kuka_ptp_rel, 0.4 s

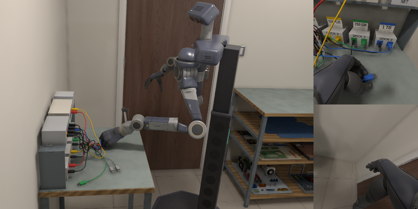R joints 27 5 -3 128 14 -98 -17, 390 -279 134, 0 0 -100, 100 0 0, 96, tips 15 -12 123, 21 106 124, 4 106 125, -13 107 122, -28 104 102. L joints -51 -29 63 100 29 -34 50, 450 360 14, 49 -42 -77, -65 -76 0, 9, tips 16 -30 124, 15 -65 125, 6 -44 74, -10 -40 66, -21 -40 59. Torso joints 662. Base. Camera -224 1760 834, 26 -90 -36, -95 -30 8

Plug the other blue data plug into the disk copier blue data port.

L: PTP_REL {A1 -0.04, A2 0.00, A3 0.03, A4 -0.06, A5 0.04, A6 0.03, A7 -0.03}
L: GRIP(0.0)
L: SET_thumb({thumb_x -0.1, thumb_y -3.3, thumb_z 0.2})
L: SET_index({index_x 0.2, index_y 3.4, index_z 0.1})
